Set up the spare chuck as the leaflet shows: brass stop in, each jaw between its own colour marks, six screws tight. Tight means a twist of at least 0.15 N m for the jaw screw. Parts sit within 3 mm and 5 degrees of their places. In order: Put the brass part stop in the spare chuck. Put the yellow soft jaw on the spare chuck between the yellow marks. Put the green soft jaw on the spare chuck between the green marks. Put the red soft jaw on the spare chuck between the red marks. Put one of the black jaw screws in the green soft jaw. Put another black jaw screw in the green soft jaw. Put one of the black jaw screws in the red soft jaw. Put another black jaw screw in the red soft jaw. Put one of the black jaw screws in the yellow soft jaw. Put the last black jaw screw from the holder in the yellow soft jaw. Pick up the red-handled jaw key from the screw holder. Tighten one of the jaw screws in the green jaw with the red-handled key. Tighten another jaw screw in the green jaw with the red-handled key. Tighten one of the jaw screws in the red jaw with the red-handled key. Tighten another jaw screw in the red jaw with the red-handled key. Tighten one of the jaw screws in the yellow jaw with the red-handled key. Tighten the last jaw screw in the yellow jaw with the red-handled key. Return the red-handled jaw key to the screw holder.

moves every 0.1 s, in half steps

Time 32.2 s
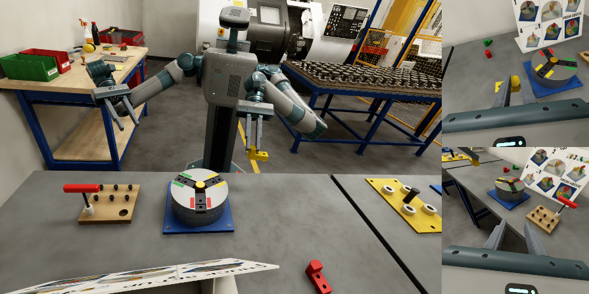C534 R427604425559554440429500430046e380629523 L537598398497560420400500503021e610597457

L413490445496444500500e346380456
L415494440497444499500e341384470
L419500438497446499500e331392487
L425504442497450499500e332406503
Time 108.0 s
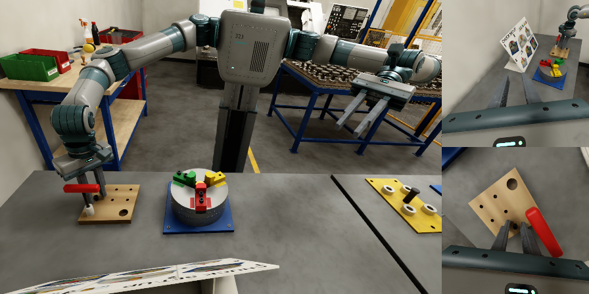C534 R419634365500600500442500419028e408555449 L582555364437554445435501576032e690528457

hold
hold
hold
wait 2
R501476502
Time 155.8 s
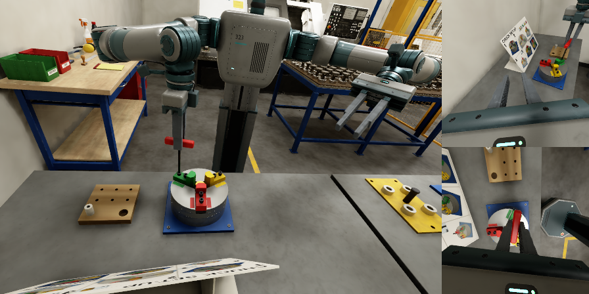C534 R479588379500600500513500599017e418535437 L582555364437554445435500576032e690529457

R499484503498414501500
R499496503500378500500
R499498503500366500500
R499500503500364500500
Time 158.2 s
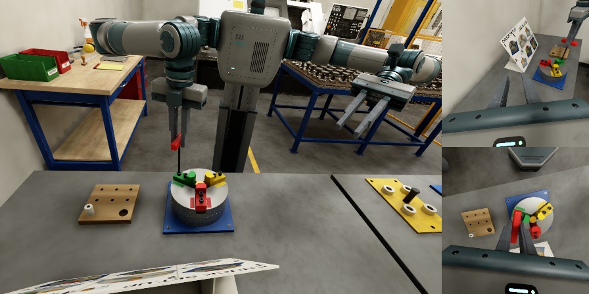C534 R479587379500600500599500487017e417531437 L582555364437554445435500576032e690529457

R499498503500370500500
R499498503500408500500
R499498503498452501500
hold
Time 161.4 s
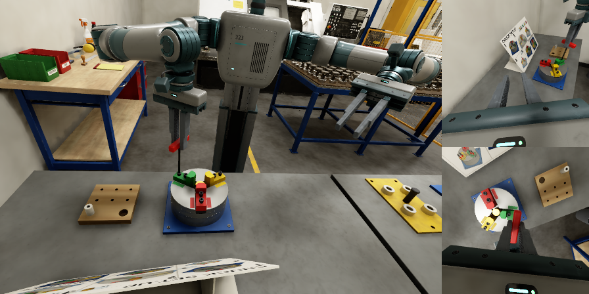C534 R479589379500600500414500551017e418535437 L583555364437554445435500576032e690529457

R497500503500592500500
R499500503500550500500
hold
hold
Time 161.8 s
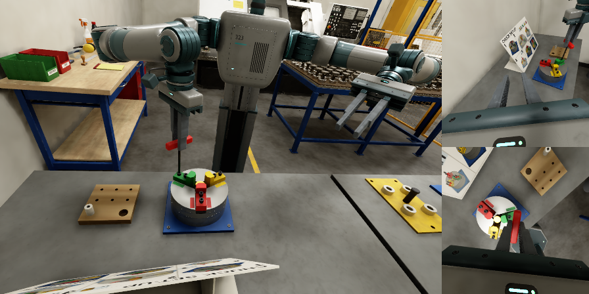C534 R479589379500600500433500574017e418536437 L582555364437554445435500576032e690529457

hold
R498500501500490500500
R498496501500476500500
R499484503500466500500
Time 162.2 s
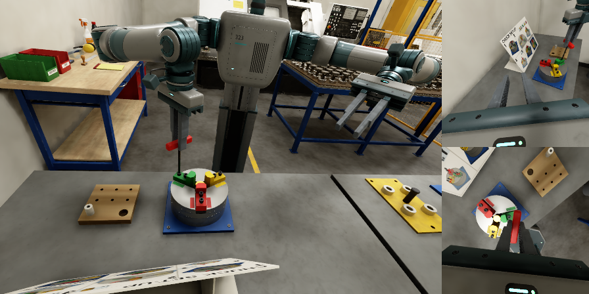C534 R479589379500600501427500569017e418536437 L583555364437554445435500576032e690529457

R499470503498458501500
R501468502498434501500
R501476502500406500500
R503486501500388500500
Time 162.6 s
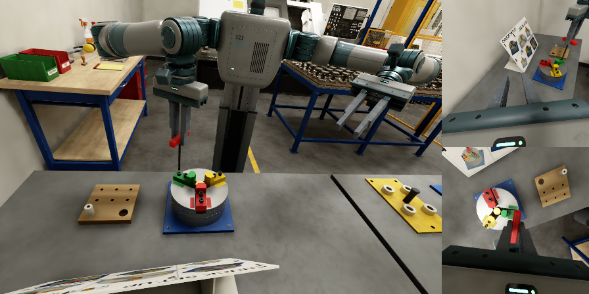C534 R479584379500600500405500533017e418533436 L583555364437554445435501576032e690529457

R504492500499382498500
R504494500499380498500
R504494500500378500500
R504494500500378500500
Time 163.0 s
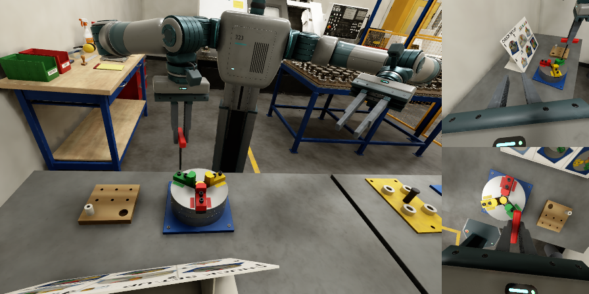C534 R480583378500600500407500462017e419532436 L582555364437554445435500576032e690529457

R506496499500378500500
R506496499500378500500
R506496499500378500500
R506496499500380500500
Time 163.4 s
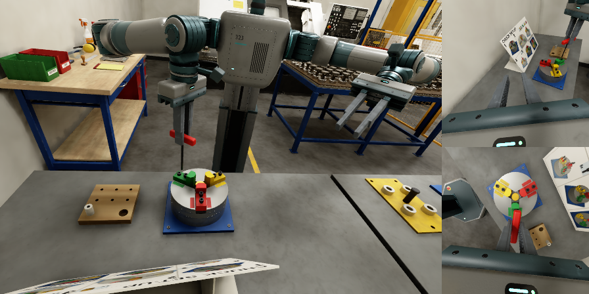C534 R481583378500600500456500410017e420531435 L583555364437554445435500576032e690529457

R504496500499380498500
R504496500499380498500
R504496500500378500500
R507498501500378500500
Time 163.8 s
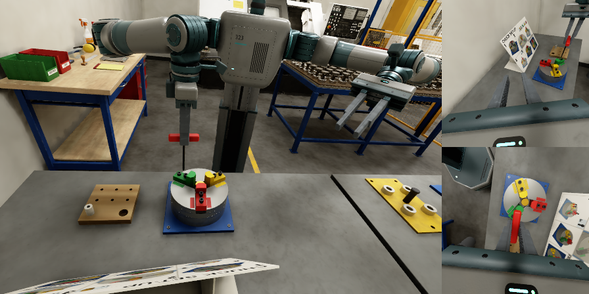C534 R482583377500600500517500402017e420531435 L582555364437554445435500576032e690529457

R507500501500378500500
R506500499500378500500
R504502500500382500500
R503506501500394500500
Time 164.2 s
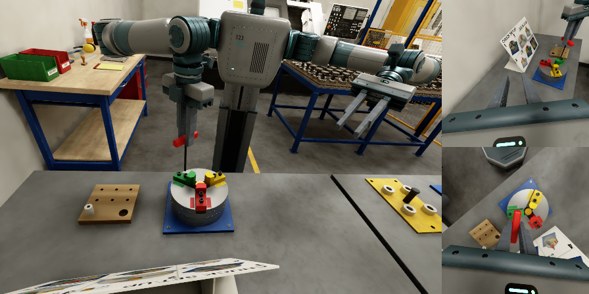C534 R484583377500600500578500438017e422531434 L583555364437554445435500576032e690529457

R501512502500414500500
R501510502500446500500
R499506503
R499500503498492501500
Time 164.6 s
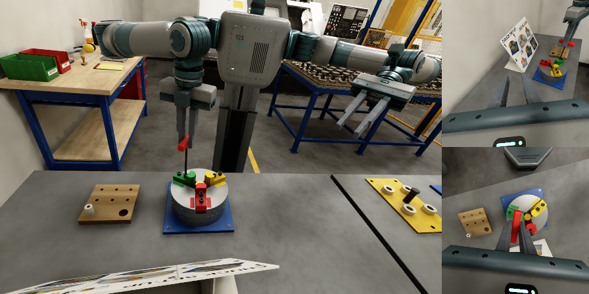C534 R484585377500600500596500473017e422531434 L583555364437554445435500576032e690529457

hold
hold
hold
R499502503
R499504503
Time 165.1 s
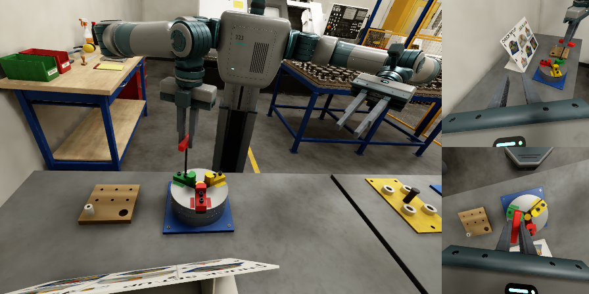C534 R484585377500600500596500473017e422531434 L583555364437554445435500576032e690529457

R497510503501500497500
R497512503
R497510503
hold
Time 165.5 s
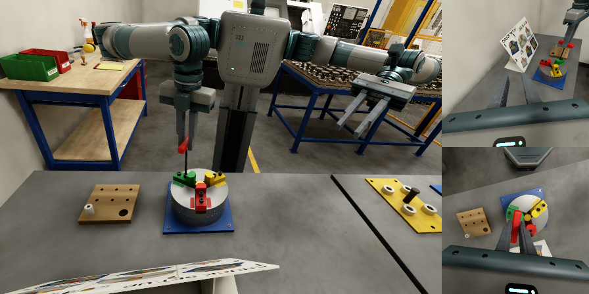C534 R484587377501600500596499473017e422533434 L583555364437554445435500576032e690529457

hold
hold
R499498503500542500500
R499498503500586500500
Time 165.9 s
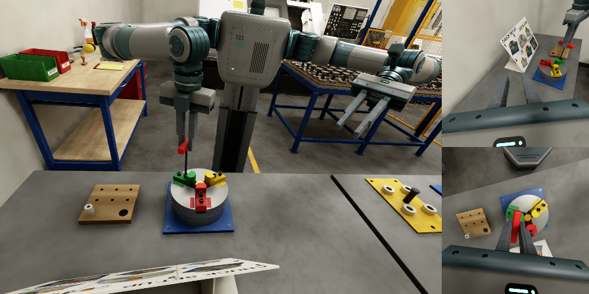C534 R484588377501600500596499473017e422533434 L583555364437554445435500576032e690529457

R499498503501618502500
R499498503500626500500e504500498
R499498503500626500500
R499498503500628500500
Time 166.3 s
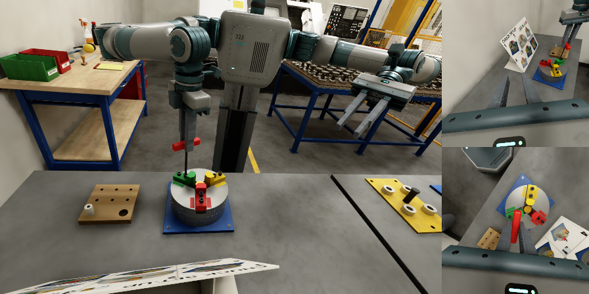C534 R484588377500600500551500414017e422533434 L583555364437554445435500576032e690528457

R499498503500628500500
R499498503500628500500
R499498503500628500500
R499498503500628500500
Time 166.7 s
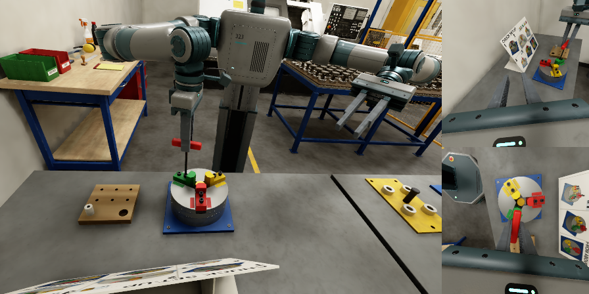C534 R484588377500600500486500401017e422534434 L583555364437554445435500576032e690528457

R497498503499628498500
R496498502499628498500
R496498502499628498500
R498498501502628499500
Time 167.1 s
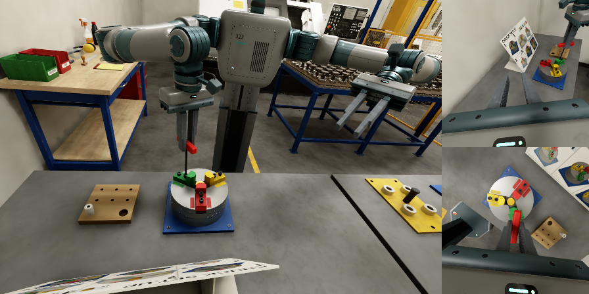C534 R484588377501600500422500438017e422535434 L583555364437554445435500576032e690528457

R499498503500628500500e506500495
R499498503500628500500
R499498503500628500500
R497498503500628500500
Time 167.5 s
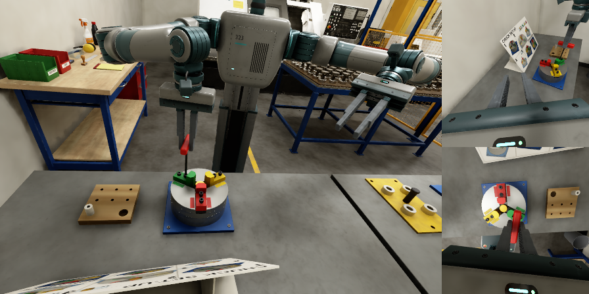C534 R484588377500600500402500519017e422535434 L583555364437554445435500576032e690529457

R497498503500628500500
R499498503500628500500e498488501
R497498503500628500500e501478497
R499498503500628500500
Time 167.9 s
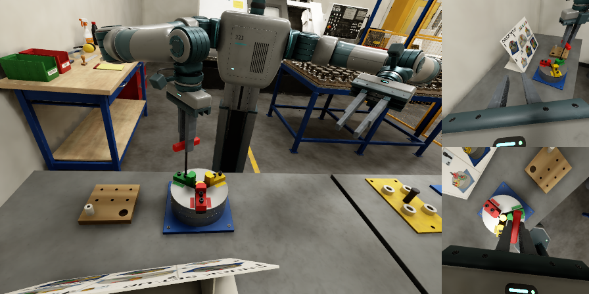C534 R484588377501600500435500576017e422534434 L583555364437554445435500576032e690529457

R497498503500628500500
R499498503500620500500
R499490503500584500500
R499482503500536500500
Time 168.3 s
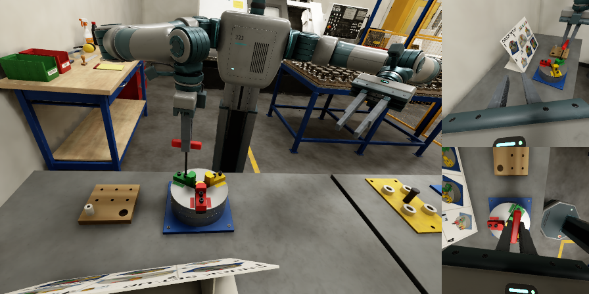C534 R484588377500600500508500600017e422534434 L583555364437554445435500576032e690529457

R499480503500470500500
R499484503500414500500
R497494503500378500500
R496498502500366500500
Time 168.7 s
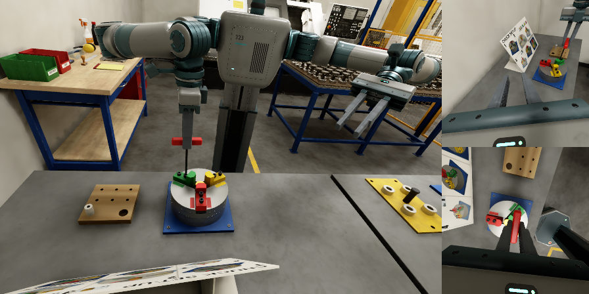C534 R484585377500600500473500596017e422532434 L583555364437554445435501576032e690529457

R496500502500364500500
R498500501497364499500
R499498503497362499500
R499498503497362499500
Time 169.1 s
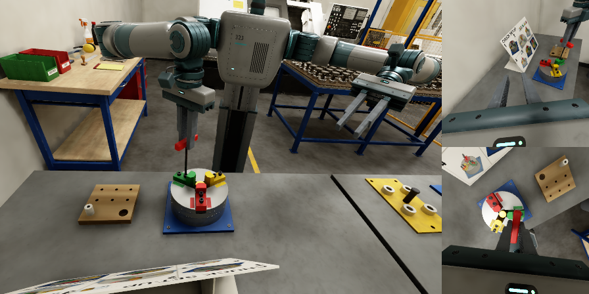C534 R484586376500600500417500555017e422532434 L583555364437554445435500576032e690529457

R500498504500362500500
R499498503500362500500
R499498503500362500500
R499498503499362498500
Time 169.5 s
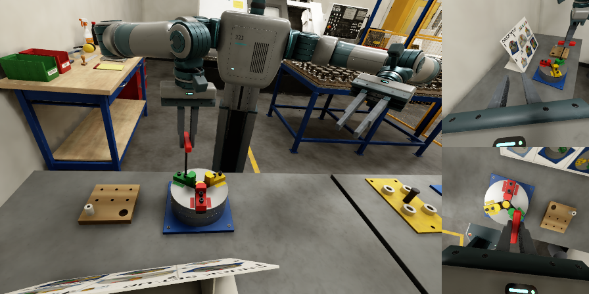C534 R484586377500600500406500466017e422532434 L583555364437554445435500576032e690529457

R499498503499364498500
R499498503500364500500
R499498503500362500500
R500498504500362500500
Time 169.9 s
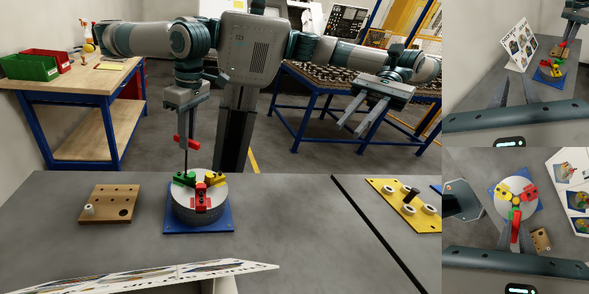C534 R484586377500600500460500408017e422531434 L582555364437554445435500576032e690529457

R498498505499362498500
R497498503499362498500
R497498503498362501500
R497498503498362501500
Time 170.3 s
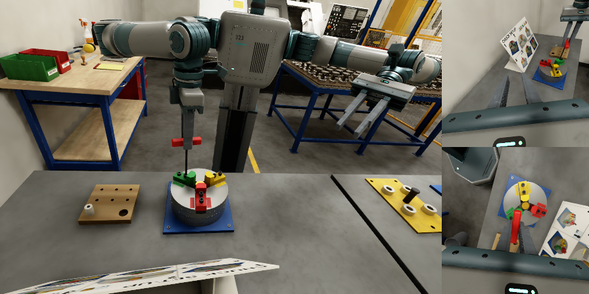C534 R484586377501600500540500409017e422531434 L583555364437554445435500576032e690529457

R499498503498362501500
R497498503500362500500
R497498503500362500500e502494499
R497498503500362500500
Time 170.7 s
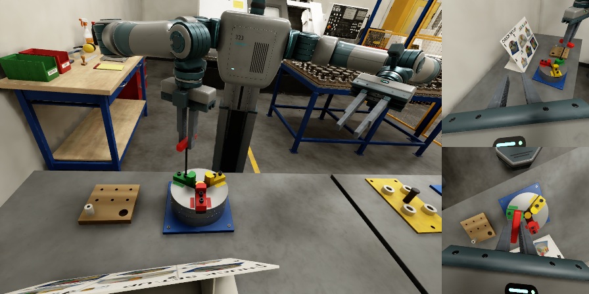C534 R484586377500600500595500468017e422531434 L583555364437554445435500576032e690529457

R497498503500362500500
R497500503500370500500
R499498503500408500500
R498498501498452501500
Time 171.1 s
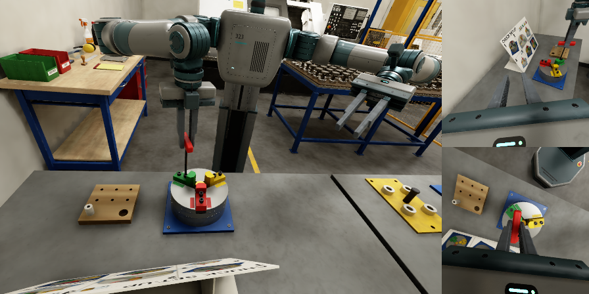C534 R484586377500600501591499541017e421530434 L583555364437554445435501576032e690528457

hold
hold
hold
R499498503499498498500
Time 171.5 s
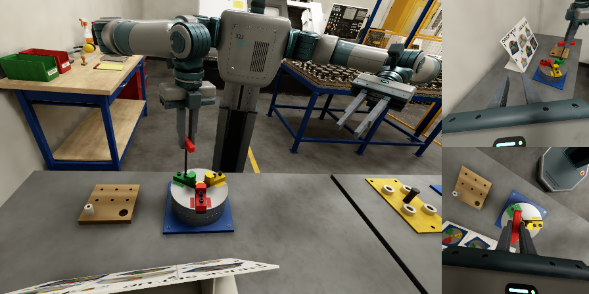C534 R484586377500600500588500547017e421530434 L583555364437554445435500576032e690528457

R499502503
R499506503
R499510503500508500500
R499508503502546499500
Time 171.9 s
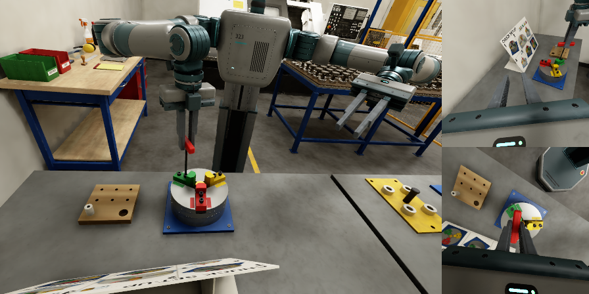C534 R484587377500600500589500545017e421530434 L583555364437554445435500576032e690528457

R499504503502590499500
R499500503500622500500
R500500504500632500500
R500500504500636500500
